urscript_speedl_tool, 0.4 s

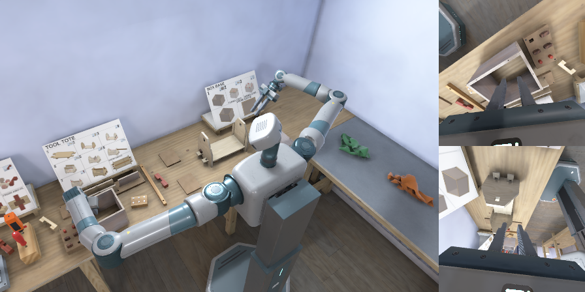R 245 1159 1441, -55 77 -34, 53 1 -85, 30. L -596 1308 813, -7 95 30, -98 0 -20, 31. Base. Camera 2342, 2 71 70, 100 -3 0

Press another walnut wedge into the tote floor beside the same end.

speedl(in_tool([-0.001, 0.000, 0.000, 0.00, 0.00, 0.00]), a=5) # right
rq_move(195) # right
speedl(in_tool([0.148, 0.219, -0.018, -0.12, -0.02, -0.39]), a=5) # left
rq_move(194) # left
set_base([0.000, 0.000, 0.000])
